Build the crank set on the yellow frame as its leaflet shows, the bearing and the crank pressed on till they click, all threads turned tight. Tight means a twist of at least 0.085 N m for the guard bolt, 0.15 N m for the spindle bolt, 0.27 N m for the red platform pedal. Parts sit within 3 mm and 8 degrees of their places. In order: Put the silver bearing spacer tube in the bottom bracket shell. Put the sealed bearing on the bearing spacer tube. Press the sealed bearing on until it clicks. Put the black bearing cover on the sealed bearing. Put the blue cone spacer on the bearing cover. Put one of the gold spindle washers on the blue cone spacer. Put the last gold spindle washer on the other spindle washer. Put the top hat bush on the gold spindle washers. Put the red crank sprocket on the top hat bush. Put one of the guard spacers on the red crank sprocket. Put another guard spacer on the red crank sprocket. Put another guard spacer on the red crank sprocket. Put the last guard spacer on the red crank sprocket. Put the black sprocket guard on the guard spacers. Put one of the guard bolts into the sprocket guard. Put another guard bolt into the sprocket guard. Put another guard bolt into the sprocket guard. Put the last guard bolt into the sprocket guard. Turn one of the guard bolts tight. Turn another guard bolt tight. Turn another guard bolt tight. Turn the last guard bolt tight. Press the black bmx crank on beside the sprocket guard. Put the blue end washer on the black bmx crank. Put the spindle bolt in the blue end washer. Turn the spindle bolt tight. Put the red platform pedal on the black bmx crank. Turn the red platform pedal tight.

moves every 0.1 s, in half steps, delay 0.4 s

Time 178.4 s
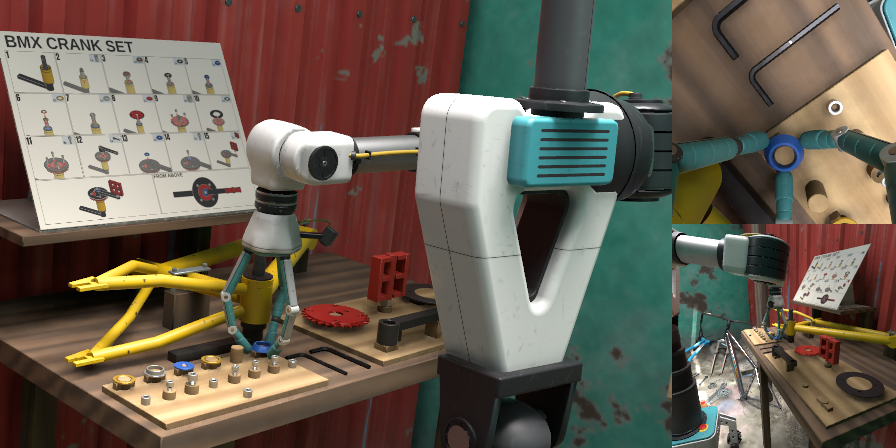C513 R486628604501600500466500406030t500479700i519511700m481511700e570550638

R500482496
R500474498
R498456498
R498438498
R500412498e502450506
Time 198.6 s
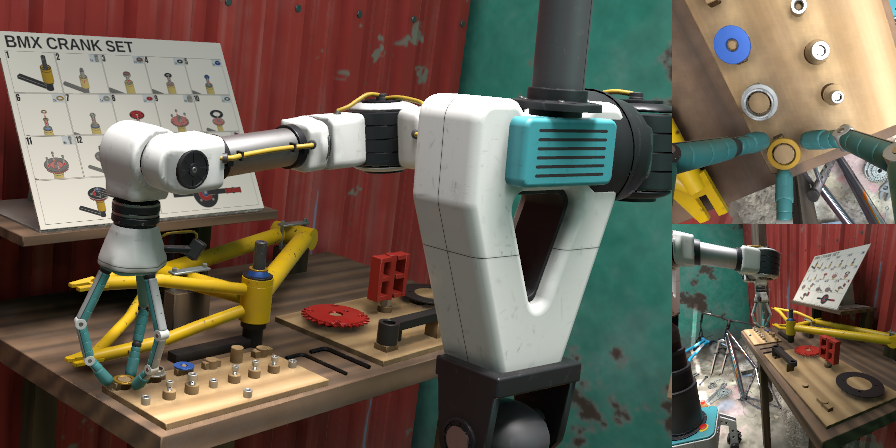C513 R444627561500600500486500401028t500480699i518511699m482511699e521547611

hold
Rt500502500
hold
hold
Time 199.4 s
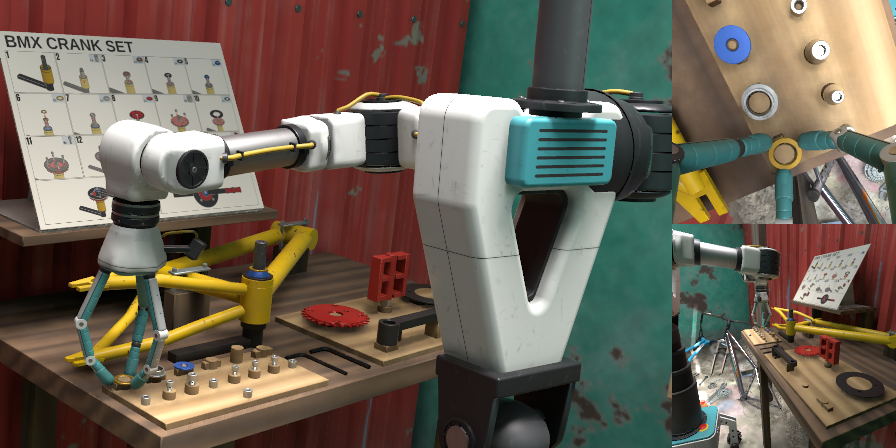C513 R444627561500600500486500401026t500482699i518510699m482510699e521547611

R507458510
R515444521
R528428545t500502500
R542418566i496497499e551452549
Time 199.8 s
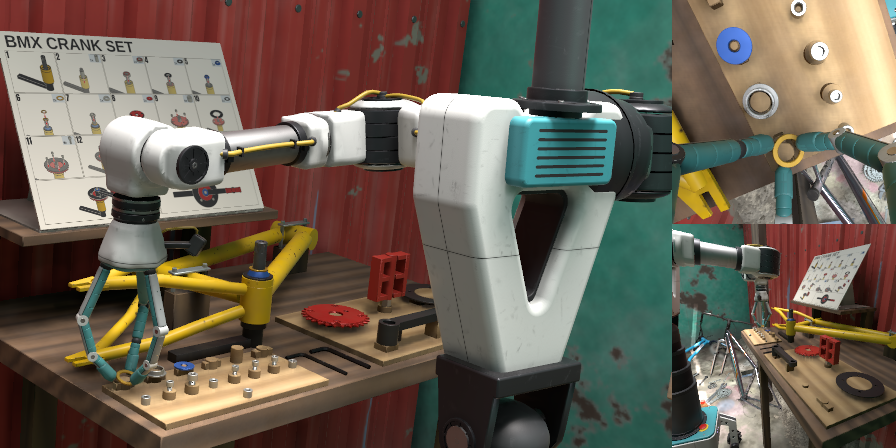C513 R444626561500600500486500401022t500483699i516509699m485508699e521546611

R550418581m504499499e561450555
R555420587
R557428591
R559430593t500501500i497499499m502499500
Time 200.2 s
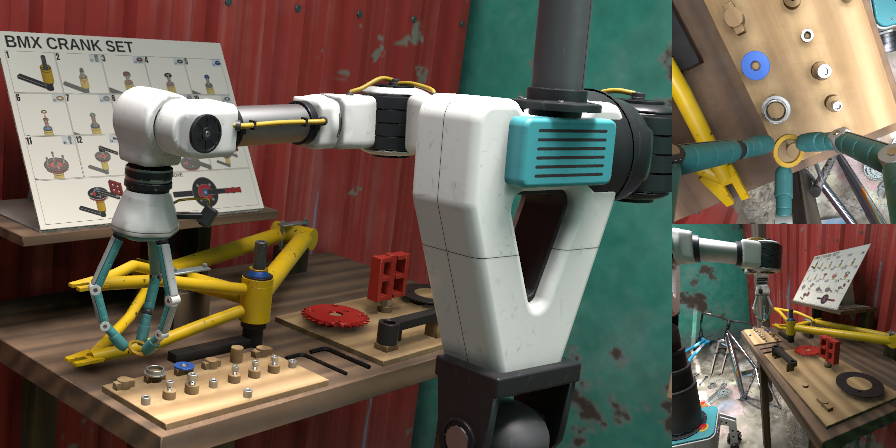C513 R448613569500600500486500401021t500484699i516509699m485508699e527540617

R559436597i498499499m501500500
R561440597t500501500
R561444599t501500500i499500500m501500500e586472537
R562450601
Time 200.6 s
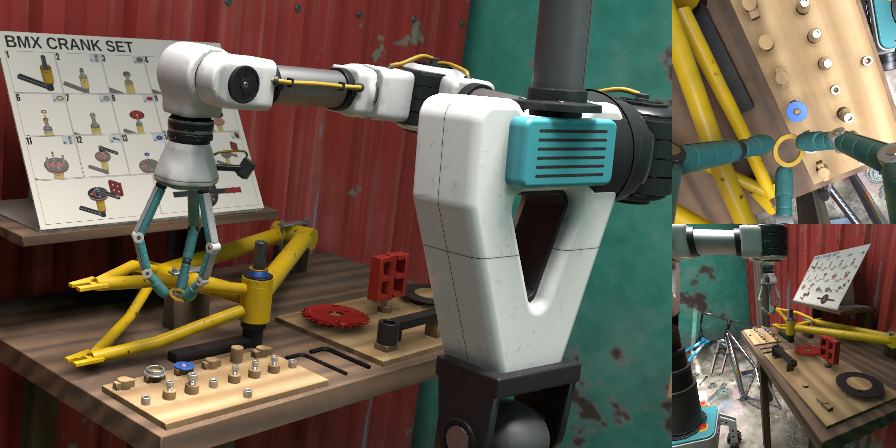C513 R459600585499600500486500401022t500484699i516509699m485509699e541532628

R564460603
R561472599i500500499m500499500
R550490579
R533506552
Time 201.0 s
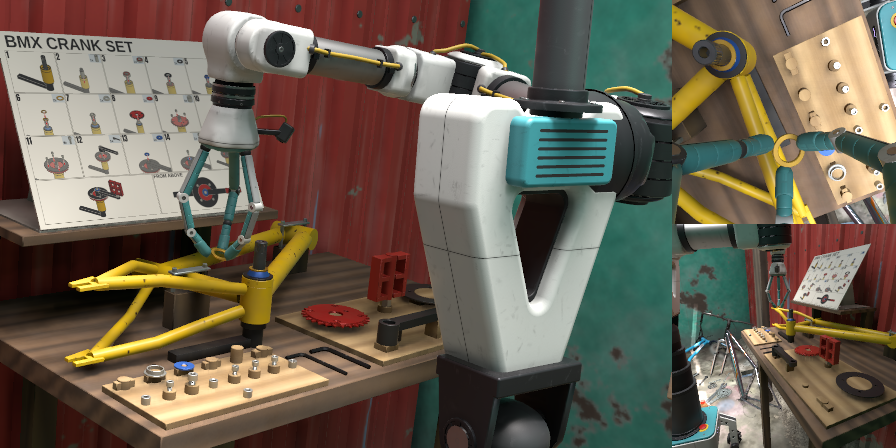C513 R469591602500600500486500401023t500483699i516509699m485509699e553529633

R517516527i499499500
R507516510i498499500m502499499
R502510502m503499499
Rt500501500
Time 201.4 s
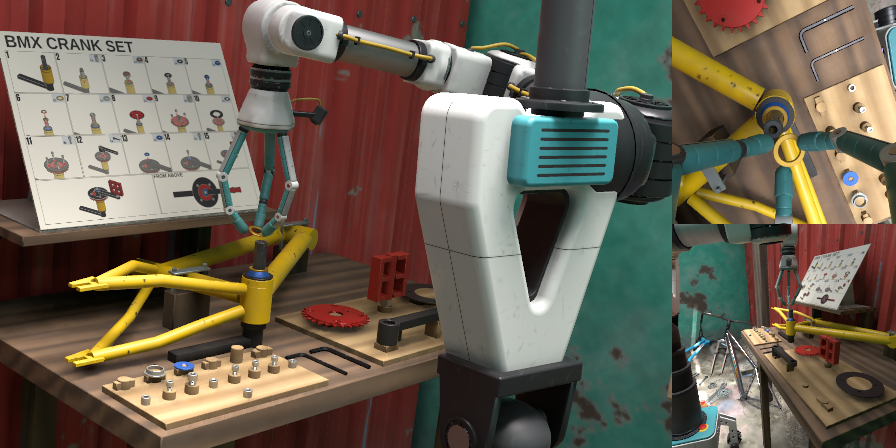C513 R480587619500600499486499401023t500483699i517510699m484509699e569528638

Rm501500500
hold
Ri499499500
hold
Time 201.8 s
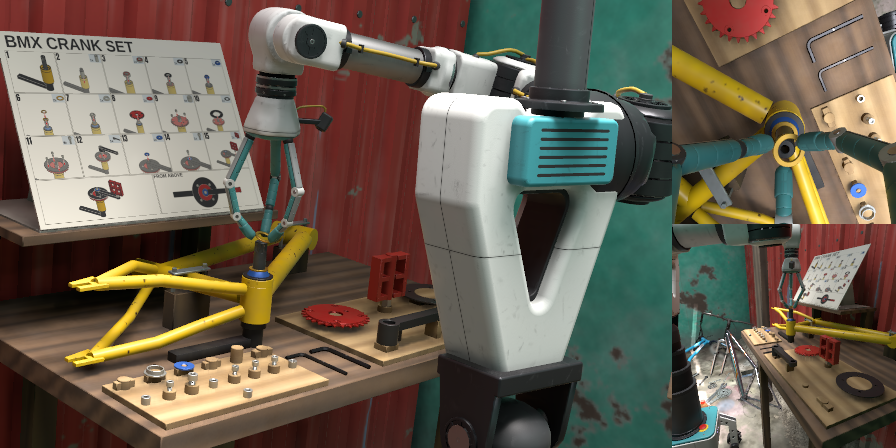C513 R481590621500600500486500401022t500483699i517510699m485508699e570529639

R498498498498500498500
R496498500496500494500i499500500
R492500502493500490500
R490500503491500486500
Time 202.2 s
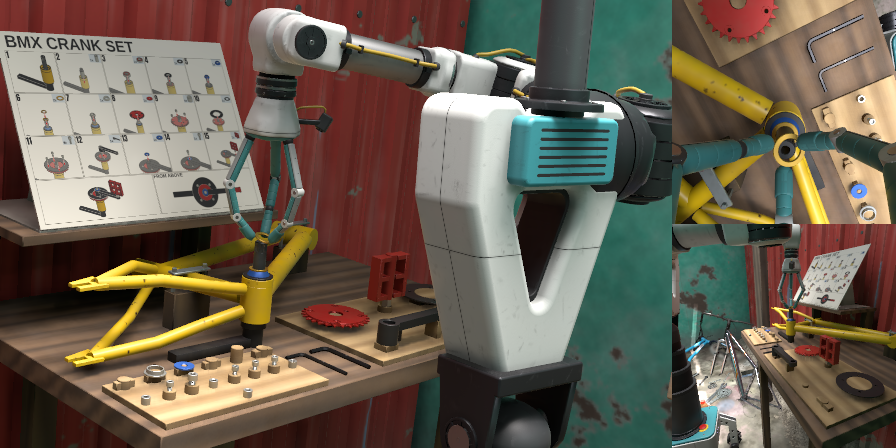C513 R481590621500600500486500401022t500484699i517509699m485509699e570529639

R490500501489500483500e463492490
R492500500489500481500e457478486
R494500500491500482500e461474486
R494498500491500484500
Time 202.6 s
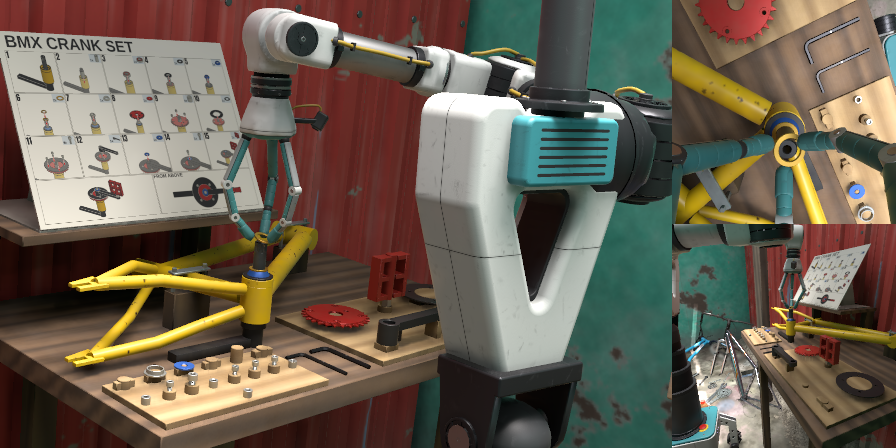C513 R480590622505600496486497401022t500484699i517510700m485509699e566529638

R496500500493500488500e473488489
R498500500496500492500
R498498498498500496500
hold
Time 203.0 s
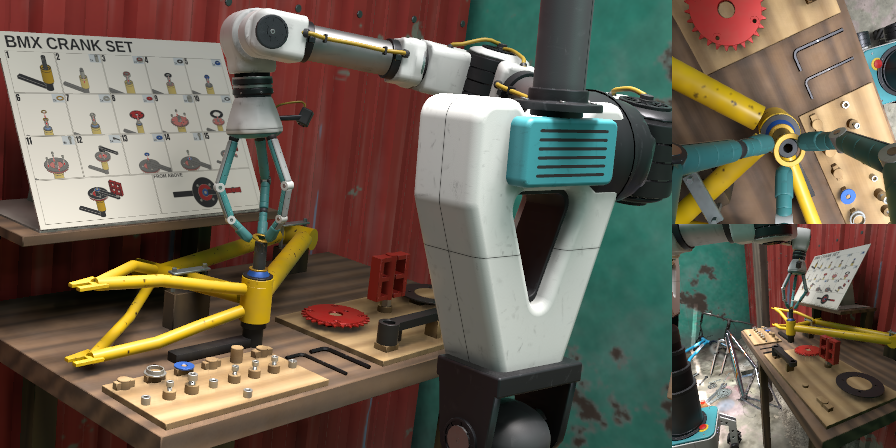C513 R480590622516598489485491402022t500484699i517510700m485509699e559525635

hold
hold
R500500498
R500502498
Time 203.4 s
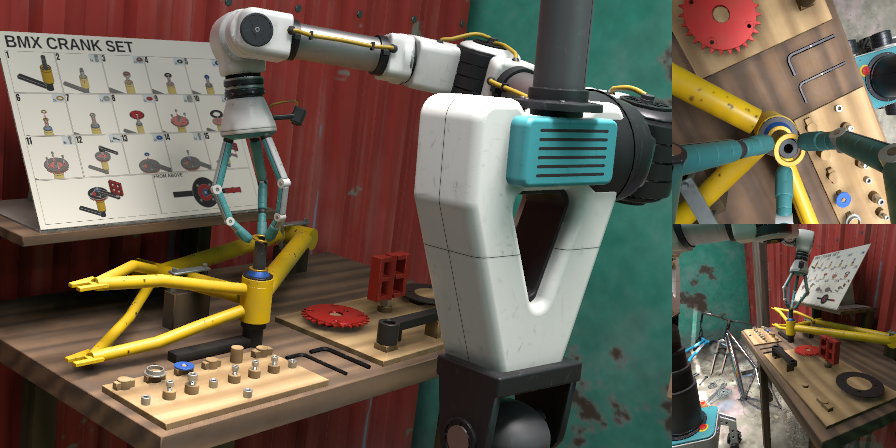C513 R479590622520597487485490402022t500484699i517510700m485509699e557524634

R500504498
R500506498
hold
R500504498
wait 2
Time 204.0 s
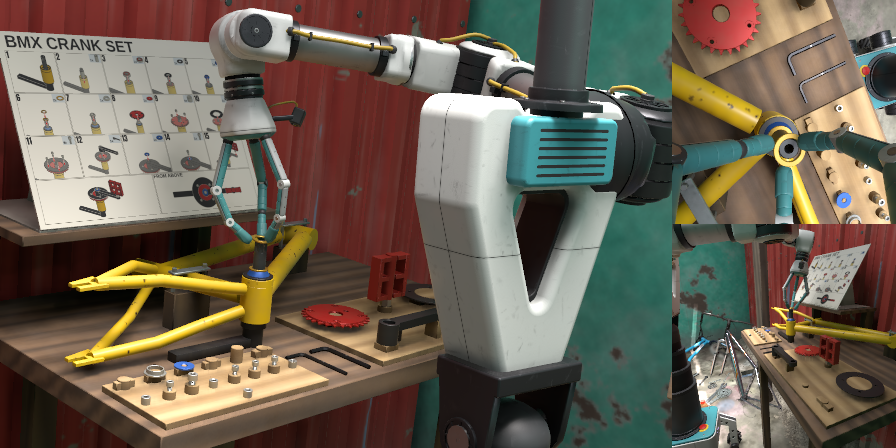C513 R479591622520597487485490402022t500484699i517510700m485509699e557525634

hold
Rt500499500
Rt500498500i501500500m499501500
Rt500494500i503501500m495503500
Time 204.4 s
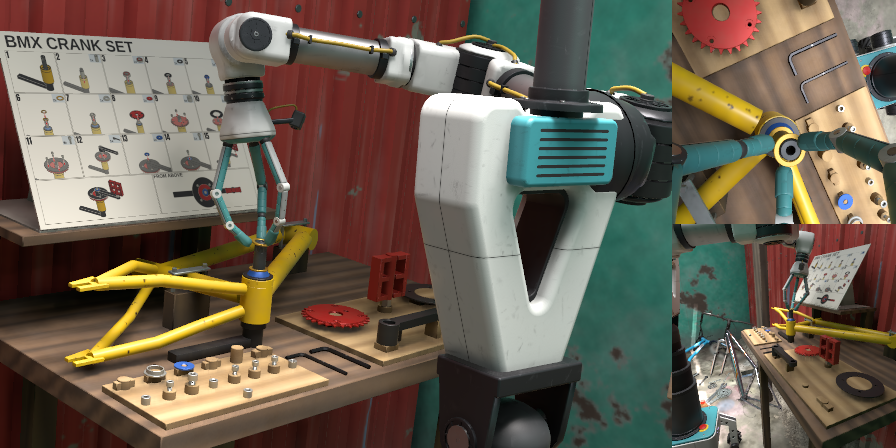C513 R479592622520597487485490402022t500484699i517510700m485509699e557525635

Rt500492500i505502500m493504500
R500498496i504502500
hold
Ri501501500
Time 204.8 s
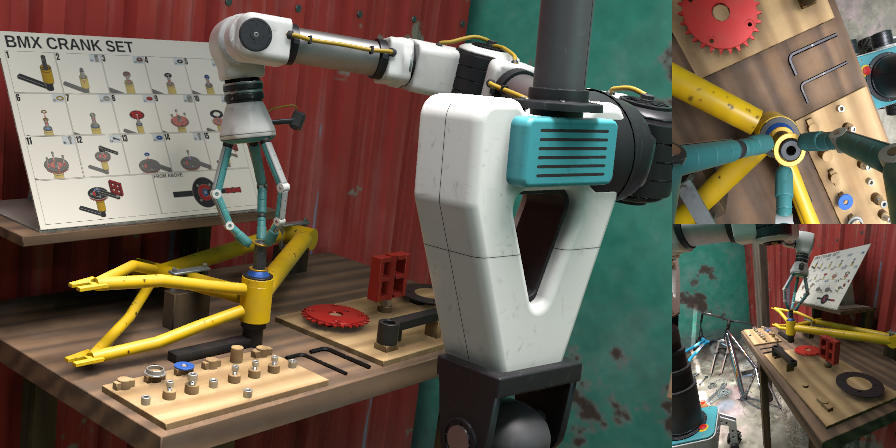C513 R479592622520597487485490402024t500482699i517510700m484509699e557525635

hold
hold
R500486496e498488498
R498474494e500474496
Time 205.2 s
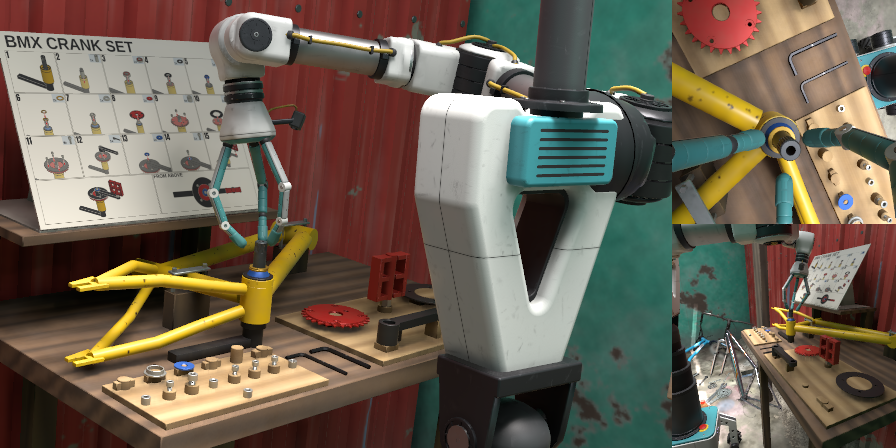C513 R479592622520597487485490402038t500475699i522513700m478513699e557525635

R487458485e487456489
R474456467e475462483
R461470440502502502500e463474480
R453492416504502504500e459492480
R451514401506504508500e461502482
R452524396509506512500e459508482
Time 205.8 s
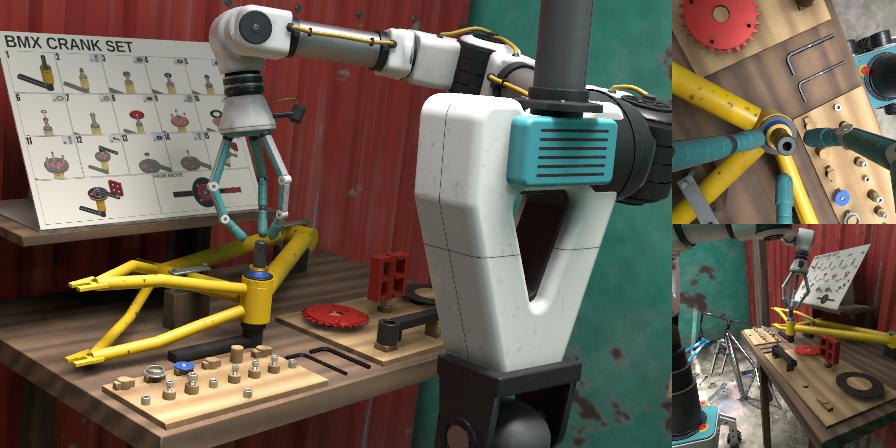C513 R479589621520597487485490402038t500475699i522513700m478513699e556521634

R454536398509506512500e465512484
R459540400509506512500e463512482
R459548400509506512500e459520480
R461552402507506514500e457534480
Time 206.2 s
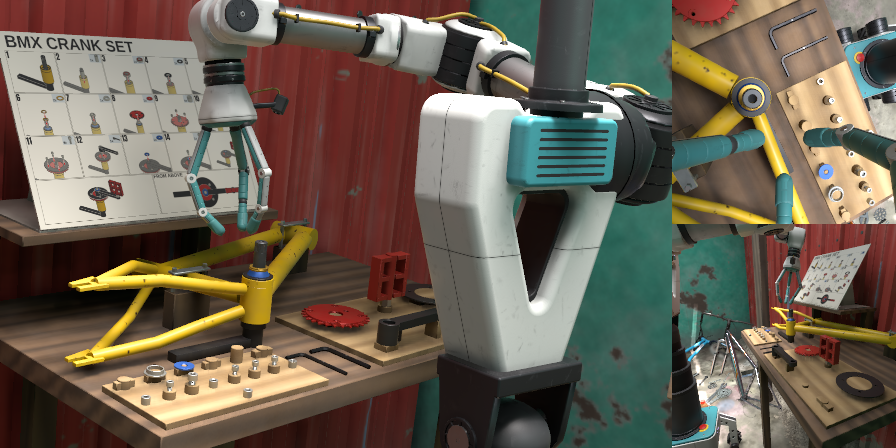C513 R470587607517598489483492402038t500475699i522513700m478513699e547517629

R463556406507506514500e459538480
R465562410507506514500
R467570418507506512500
R472576427507506510500
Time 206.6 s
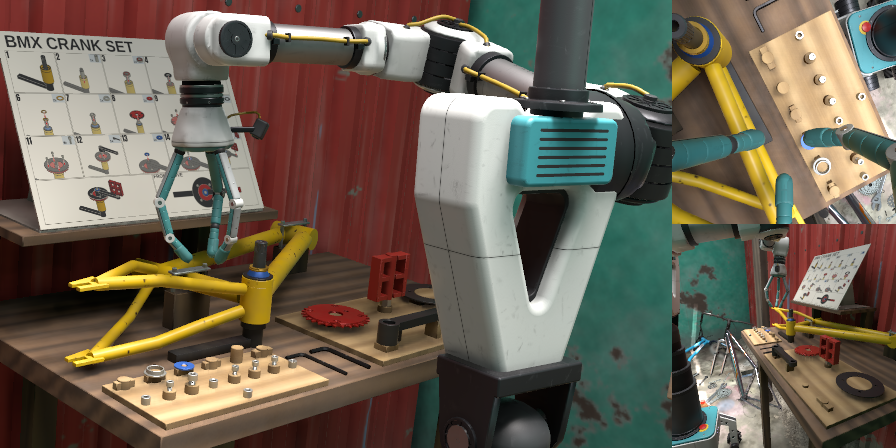C513 R462594591511599494480496402038t500475699i522513700m478513699e541519626

R481568451
R490552472
R497534490
R500522496
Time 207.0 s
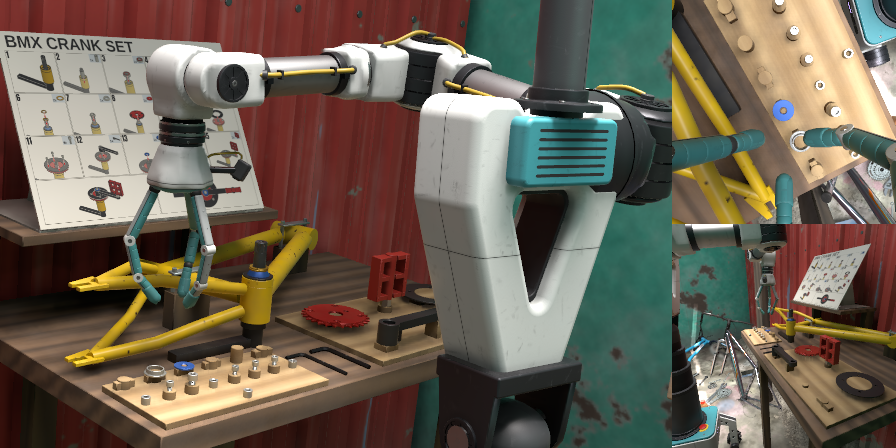C513 R454607574502600499476499403038t500475699i522513700m478513699e531527620

R500512498
hold
hold
hold
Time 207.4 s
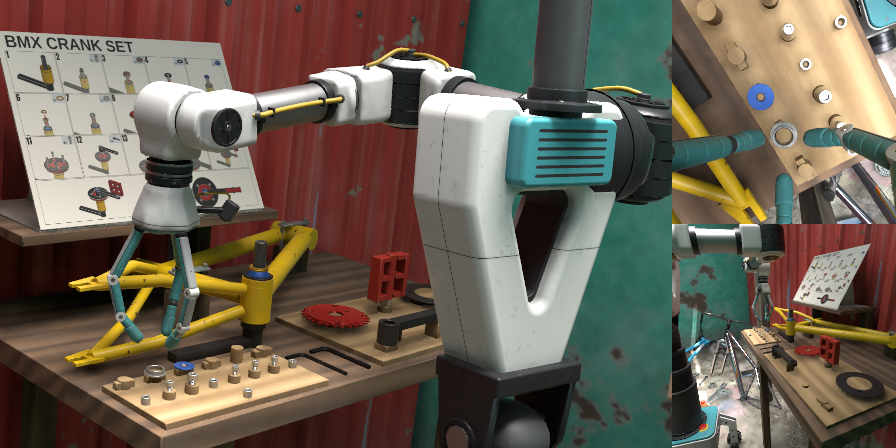C513 R453616570501600500475500403038t500475699i522513700m478513699e529531619

R500508498
R500520498
R500536498
R500542498
R498538496e498518498
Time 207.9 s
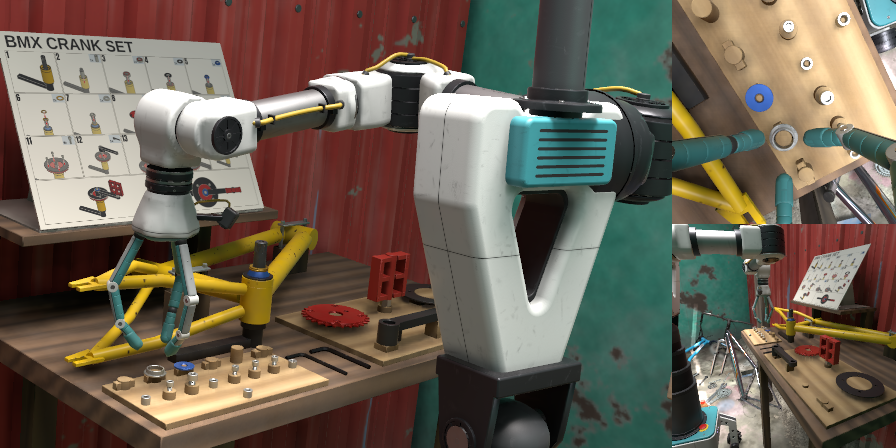C513 R452618570500600500475500403038t500475699i522513700m478513699e529533619

R498528498
R500516498
R500510498
hold
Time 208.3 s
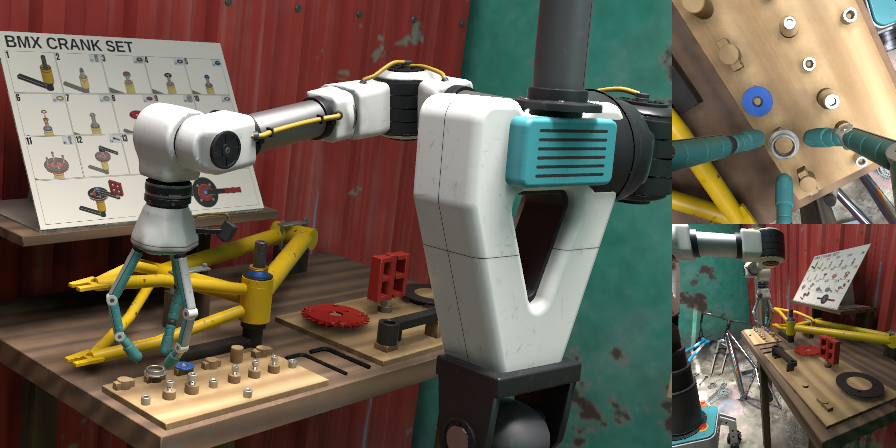C513 R453623570500600500475500403038t500475699i522513700m478513699e528536619

hold
hold
Rt500502500i497498500m502499500
Rt500505500i495497500m504498500
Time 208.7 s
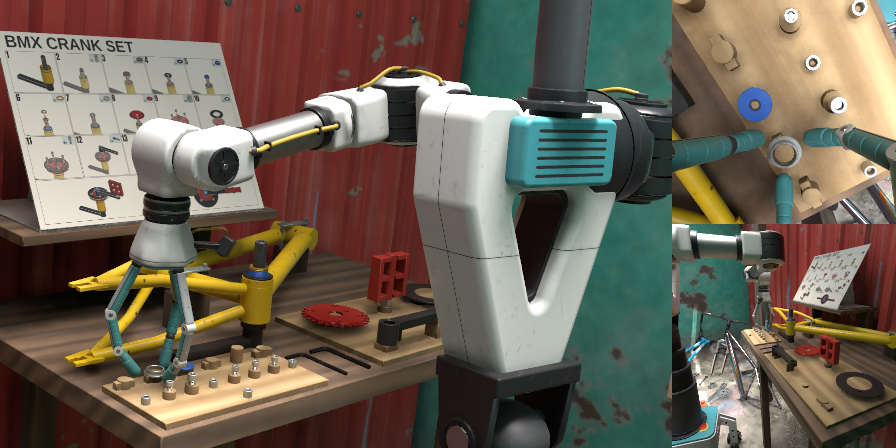C513 R452627570500600500475500403038t500475699i522513700m478513699e528537618

Rm504498500
Rt500504500i497498500m504498500
Rt500503499i496498499m503498499
hold
Ri495497498m503498499
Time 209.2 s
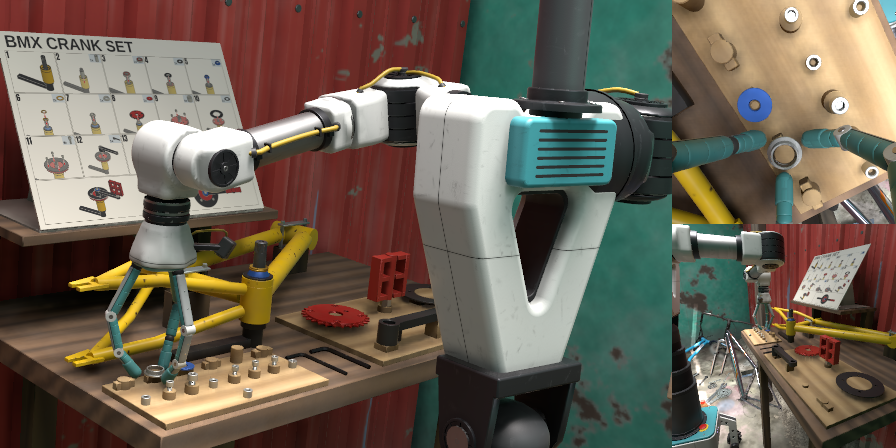C513 R452628570500600500475500403031t500478699i518511700m481511699e528538618

Rt500502500m504498499
Ri496498499
hold
hold
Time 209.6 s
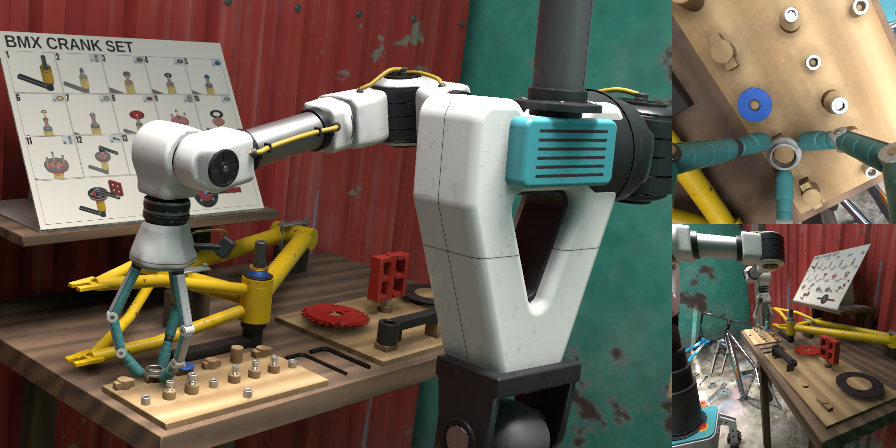C513 R452628570500600500475500403027t500481699i517510700m482511699e528538618

R500496496t500505498i494497498m506497498
R500490496i493496498m507496498
R500484496t500505499
R502476500
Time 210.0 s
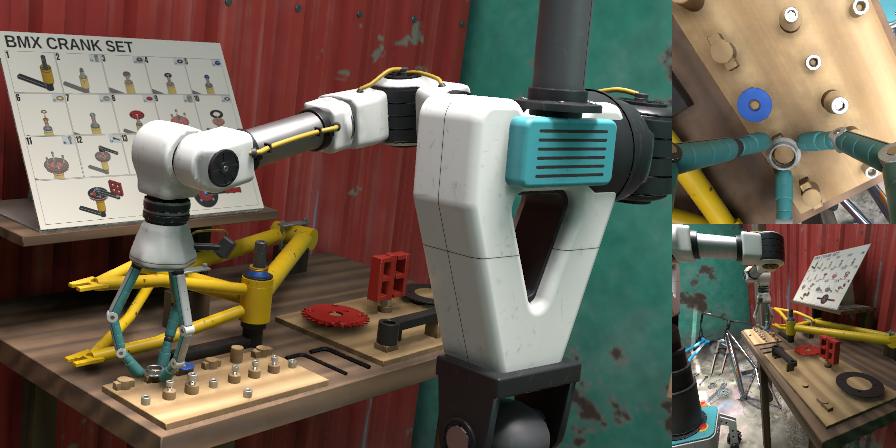C513 R452628570500600500475500403027t500480699i517509699m482510699e528538618

R504462506i493496498m507496498
R509446516
R520430533
R531420550
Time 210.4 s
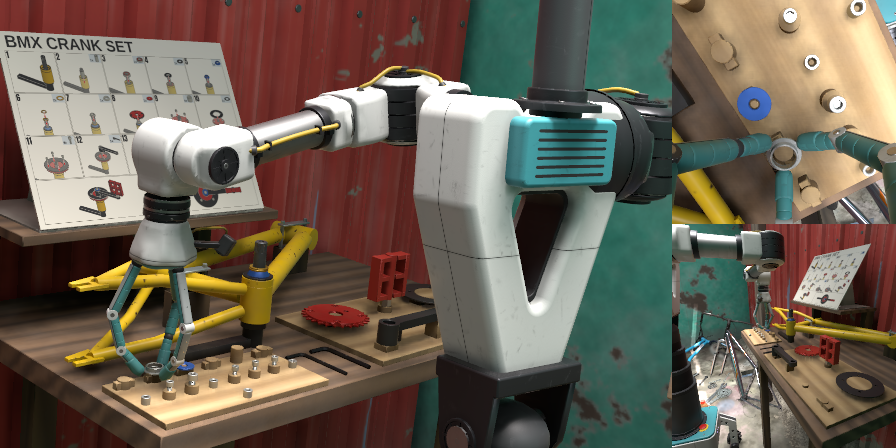C513 R452626570500600500475500403026t500481699i516509699m482510699e528536619

R538416564e560452539
R542420572e566452538
R544426578500500500500e572458538
R546430580e570468534
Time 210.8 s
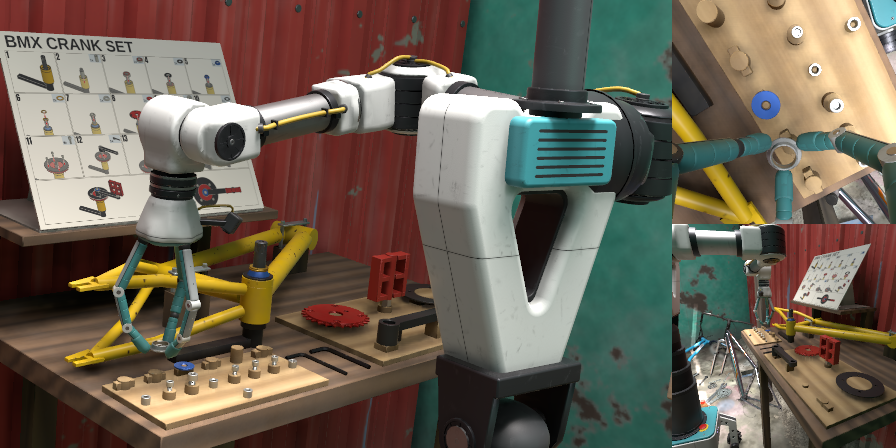C513 R455616574500600500475500403026t500481699i516509699m482510699e534530623

R546434582e574470532
R547438586
R549444587
R551450589
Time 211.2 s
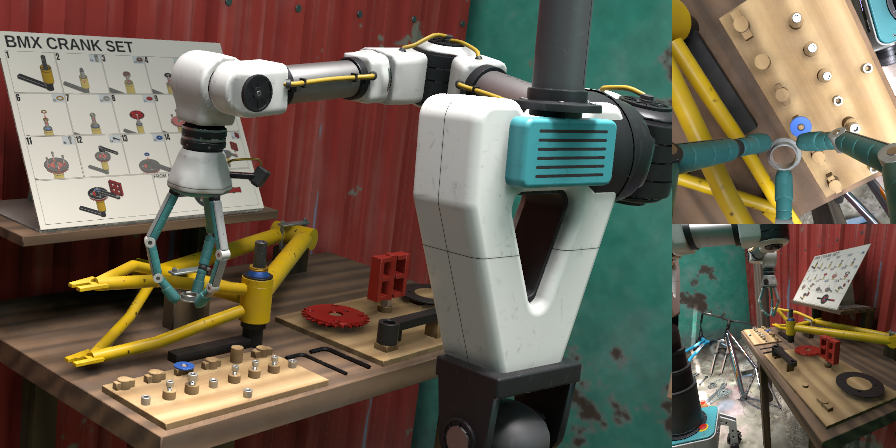C513 R461604586499600500475500403026t500481699i516509699m482510699e543524628

R551460591m508497498
R551470589e571490518
R540490570e553498513
R526506545
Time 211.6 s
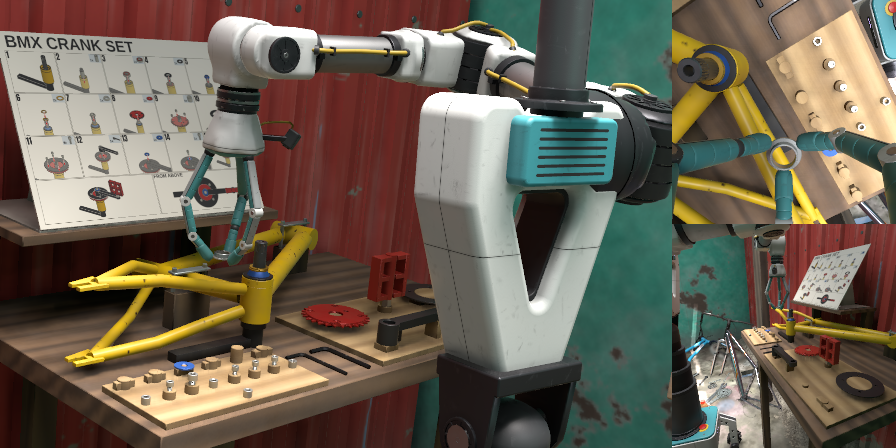C513 R470593601499600500475500403026t500481699i516509699m482510699e557519634

R513516521
R504514508
R502508500
hold
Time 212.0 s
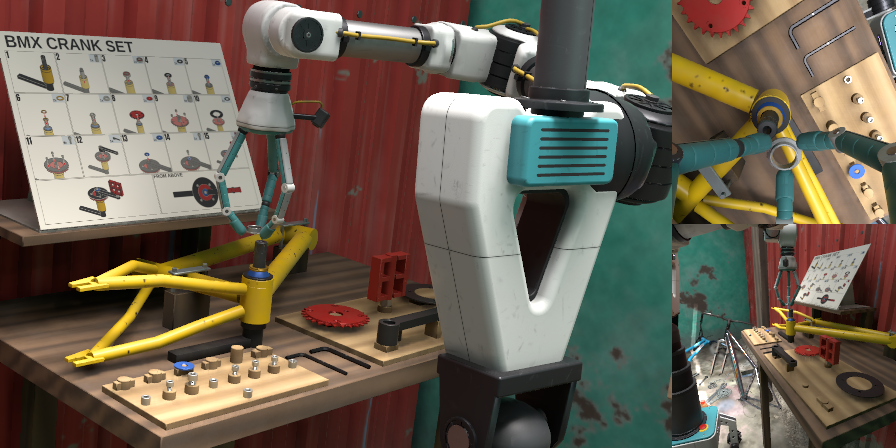C513 R480587619499600499475499403026t500481699i517509699m483511699e571518637

hold
hold
R498502498i492497498m507496498
R498504498
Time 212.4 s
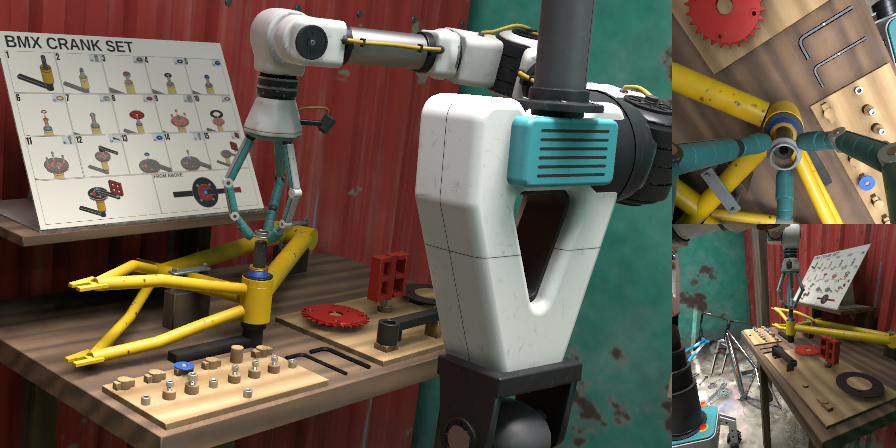C513 R481590621500600500475500403026t500481699i517509699m483511699e571519638

R498508498
R498508496
R500508496
R500508496
R500508498
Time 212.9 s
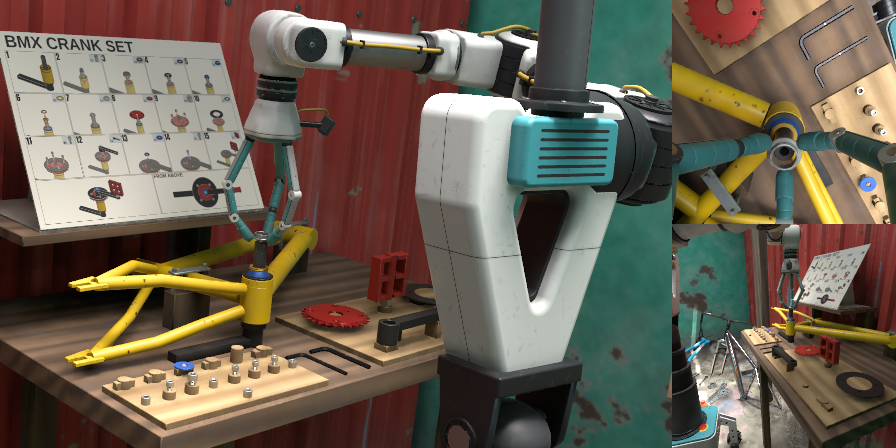C513 R481591621500600500475500403026t500481699i516510699m483510699e571520638

R500508498
R500510498
R500512496
R500522496
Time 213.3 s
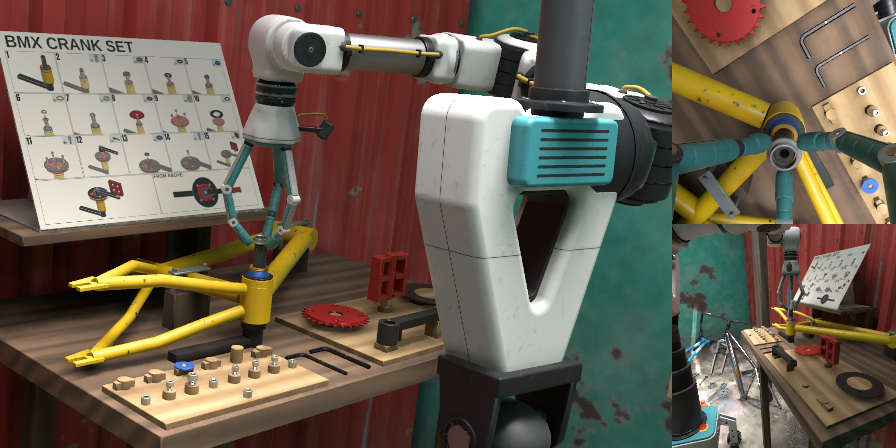C513 R481593621500600500475500403026t500481699i516510699m483510699e571521638

R500530498
R500530498
R500524498
R498514496
